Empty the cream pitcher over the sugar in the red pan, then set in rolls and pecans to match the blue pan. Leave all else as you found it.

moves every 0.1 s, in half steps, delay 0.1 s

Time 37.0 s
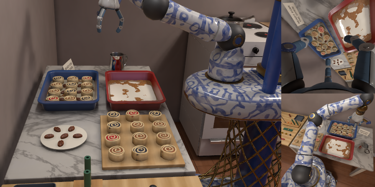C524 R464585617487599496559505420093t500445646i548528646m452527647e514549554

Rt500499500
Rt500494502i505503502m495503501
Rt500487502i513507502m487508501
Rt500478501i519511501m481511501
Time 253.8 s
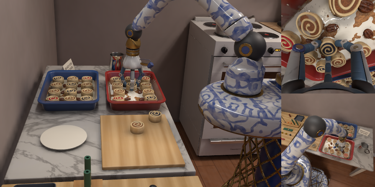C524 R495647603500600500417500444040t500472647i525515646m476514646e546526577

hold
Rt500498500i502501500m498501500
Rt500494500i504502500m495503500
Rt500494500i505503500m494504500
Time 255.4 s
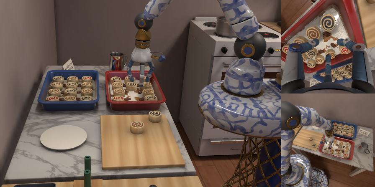C524 R506630572499600501417500444055t500465647i531518647m469518646e559508559

R540500380
R542500380
R540504386
R536508396
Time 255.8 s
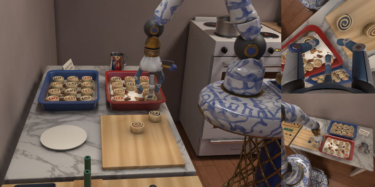C524 R514630546499600501417500445055t500465647i531518647m469518646e564503547

R528516418
R516524448
R508524476
R502514492
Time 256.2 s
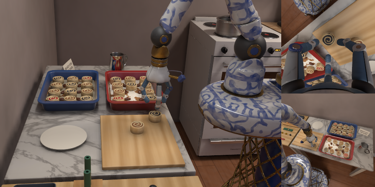C524 R519634531500600500417500444055t500465647i531518647m469518647e564503540

hold
hold
hold
hold
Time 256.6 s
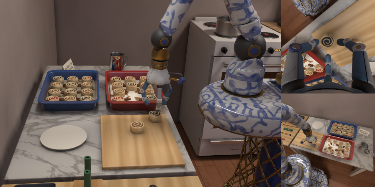C524 R519635531500600500417500444055t500465647i531518647m469518647e562504540

R500516500t500498500i501501500m499501500
R500534502t500496500i503502500m497502500
R502544502
R502542502m498501500
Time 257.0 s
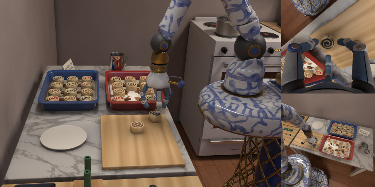C524 R519640531500600500417500445059t500462647i532519647m468519647e559505539

R502536502
R500530502
hold
R502504500
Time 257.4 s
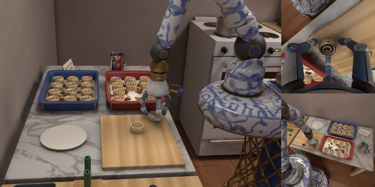C524 R519647531500600500417500444062t500461647i533519647m467520647e552510538

R502500500
hold
hold
Rt500501500
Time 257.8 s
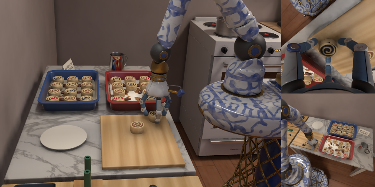C524 R520647531500600500417500444062t500461647i534519647m467520647e552510538

Rt500506500i495497500m505497500
Rt500512500i490494500m510494500
Rt500502500i497498500m503498500
Rt500502499i497498499m503498499
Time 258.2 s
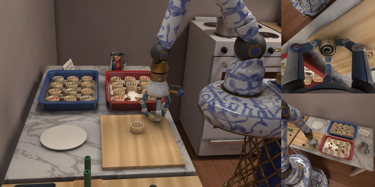C524 R520647531500600500417500444048t500469647i528516647m472516647e552510538

Rt500504500i497498500m503498500
Rt500503499i497498499m503498499
R500494500500498498500
R500486500t500502499i497499499m503498499
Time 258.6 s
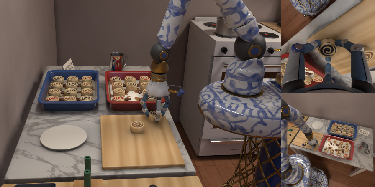C524 R520647531500600500417500444044t500470646i526515646m474515646e552510538

R500464500t500502500i498499500
R498436502
R486426530
R468432572
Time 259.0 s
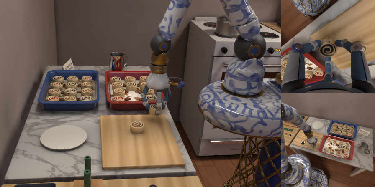C524 R519638532500600500417500444042t500471646i525515646m475515646e558506540

R454454606
R448478622
R446494626
R444500630
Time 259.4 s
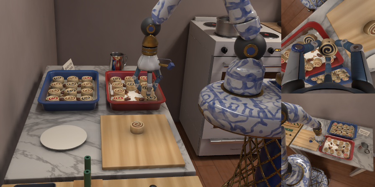C524 R510629555501600499417500444042t500471646i525514646m475515646e562504549

R448504624
R454508610
R464516584
R476524554
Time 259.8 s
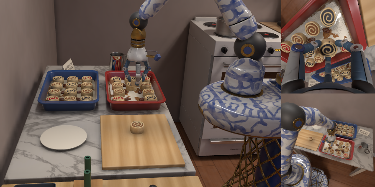C524 R500630579501600499417500444042t500471646i525514646m475515646e556511561

R488522526
R496512508
hold
hold
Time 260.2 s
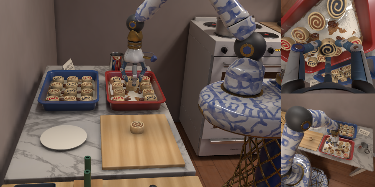C524 R497634585501600500417500444042t500471646i525514646m475515646e552515566

hold
hold
R500502500
R500518500
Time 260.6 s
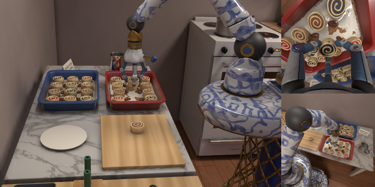C524 R497634585500600500417500444042t500471646i525514646m475515646e552515565

R500536498
R500544498500502502500
R500544498
R500540500
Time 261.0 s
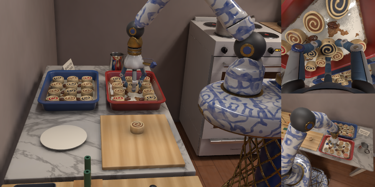C524 R497642585500600500417500444042t500471646i525514646m475515646e549518567

R500532500
R500516500
hold
R500500500
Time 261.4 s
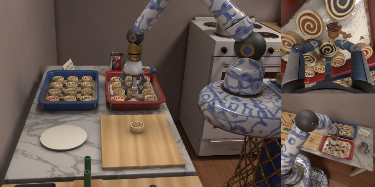C524 R497647585500600500417500444042t500471646i525514646m475515646e546521568

hold
hold
hold
hold
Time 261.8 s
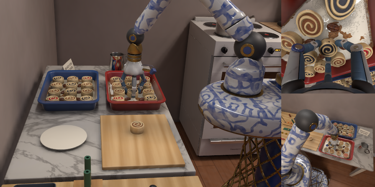C524 R497648585500600500417500444042t500471646i525514646m475515646e546521568

hold
Rt500499500i499500500m500500501
Rt500497500i502502500m497502500
Rt500495500i505503500m496503500
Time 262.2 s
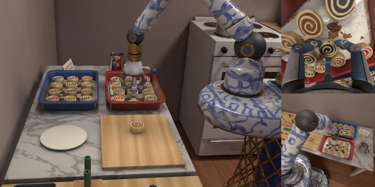C524 R497647585500600500417500444043t500470646i525515647m474515647e546521568

Rt500496500m496502500
hold
R500496500
R500472500
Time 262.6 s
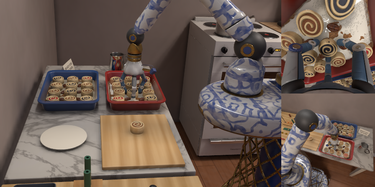C524 R497647585500600500417500444053t500465646i530517647m470517647e546521568

R500442496500498500500
R502424472500488500500
R504424440500474500500
R504446406500462498500
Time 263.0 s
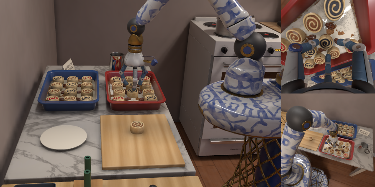C524 R497635581499600500420499440053t500465646i530518647m470517647e551515565

R506474384500456498500
R506494374500452498500
R508498372500450500500
R508500372500450500500
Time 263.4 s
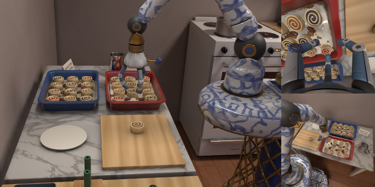C524 R498630556500600501444501417053t500465646i530518647m470517647e555509555

R508500372498450498500
R508500372498448498500
R506502374498450500500
R506506382498454500500
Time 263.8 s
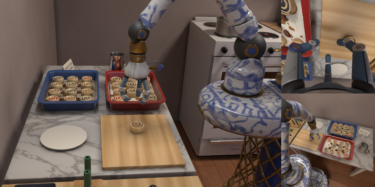C524 R500630529500600501479501402053t500465646i530518647m470517647e554509546

R506512398498460500500
R504520428500472500500
R502526460500484500500
R502520484498492500500
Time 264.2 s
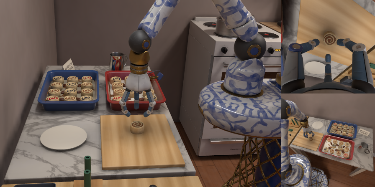C524 R501633509500600501505501400053t500465646i530518647m470517647e550512538

hold
hold
R500500500
hold
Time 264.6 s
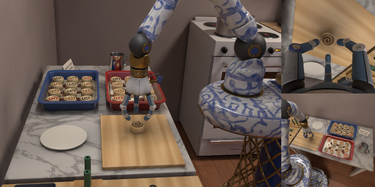C524 R501635508500600500507500400053t500465646i530518647m470517647e548513537

hold
hold
R502516504t500498500i502501500m498501500
R502534506t500496500i504502500m496502500
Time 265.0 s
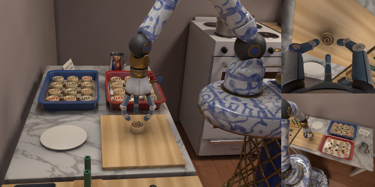C524 R501635508500600500507500400054t500465646i530518647m470517647e548513537

R500544504
R500542502i502501500
R502536502
R502528502
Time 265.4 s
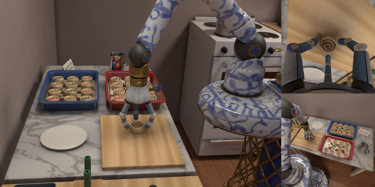C524 R501644509500600500507500400061t500461646i534519647m466519647e544517536

R500516500
hold
hold
hold
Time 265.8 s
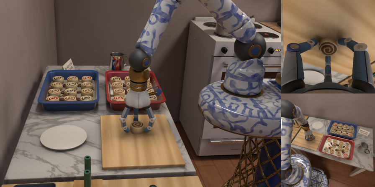C524 R501647509500600500507500400062t500461646i534519647m466519647e542519535

hold
Rt500503500i498499500m503499500
Rt500508500i493496500m508496500
Rt500506500i495497500m505497500
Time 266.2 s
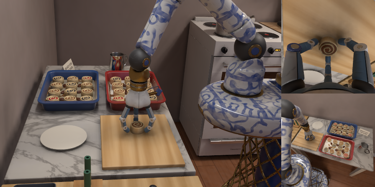C524 R501647509500600500507500400059t500463646i533519647m467519647e542519535

Rt500502499i497498499m503498499
Rt500502500i498499500m502499500
Rt500504500i496498500m504498500
hold
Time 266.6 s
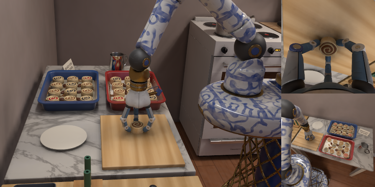C524 R501647509500600500507500400049t500468646i528516646m472516646e542519535

Rt500505500i496497500m504498500
Rt500502499i497498499m503499499
Rt500502499i497498499m503498499
R500498500
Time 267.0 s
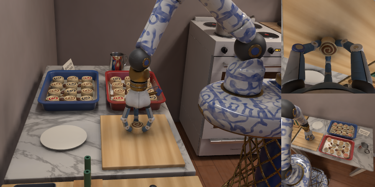C524 R501647509500600500507500400042t500471646i526515647m475515646e542519535

R500490500t500502500
R500478500
R500454502
R500432510
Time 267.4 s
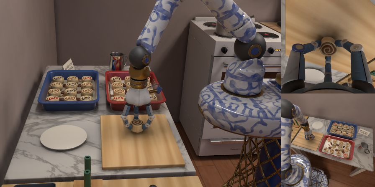C524 R501644509500600500507500400041t500471646i525514646m476514646e543518535

R498426548500496500500
R496438590500492498500
R494462622500490498500
R494486634500492500500
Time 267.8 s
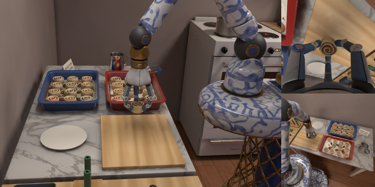C524 R501630522500600500510500401041t500472646i525514646m476514646e552510543

R494498636500492500500
R494500636500490500500
R494504626500490500500
R496508608
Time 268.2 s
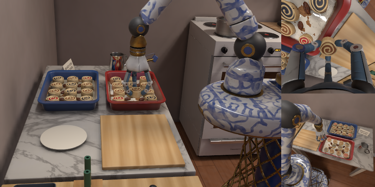C524 R500629551500600499517499401041t500472646i525514646m476514646e556509557

R498518576502496500500
R498526544502496500500
R498518518
R500506506
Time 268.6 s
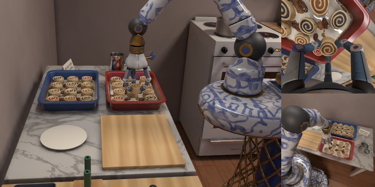C524 R499634565500600499520499402041t500472646i525514646m476514646e556512565

hold
hold
hold
hold
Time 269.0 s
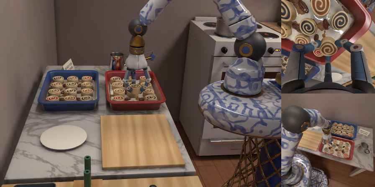C524 R499634566500600500520500402041t500472646i525514646m476514646e555512566

R500520498
R500540498
R502548498
R502546498500498500500
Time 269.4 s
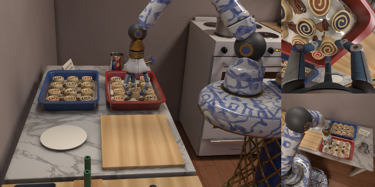C524 R499639566500600500520500402041t500472646i525514646m476514646e553514566

R502542498
R500534498
R502518500
hold
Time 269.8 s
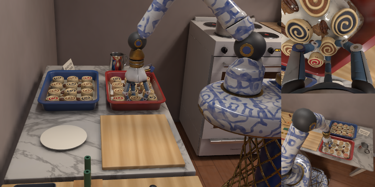C524 R500648565500600500521500402041t500472646i525514646m476514646e548519567

R500500500
hold
hold
hold
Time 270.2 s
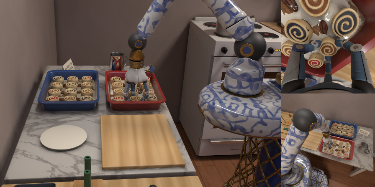C524 R500648565500600500521500402040t500472646i525514646m476514646e547520567

hold
hold
Rt500499500i499500500m501500500
Rt500496500i503502500m497502500
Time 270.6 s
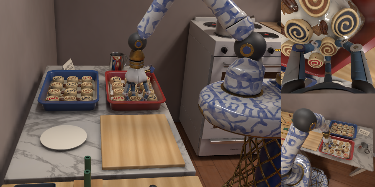C524 R500648565500600500521500402040t500472646i525514646m476514646e547519567

Rt500494500i505503500m494503500
Rt500495500m494503500
Ri503502500m495502500
R500496500m498501500
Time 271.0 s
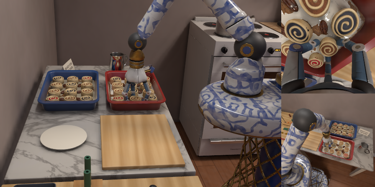C524 R500648565500600500521500402052t500465647i529517646m470517646e547519567

R500474500i501500500
R500446500
R500414502
R498394504500502500500
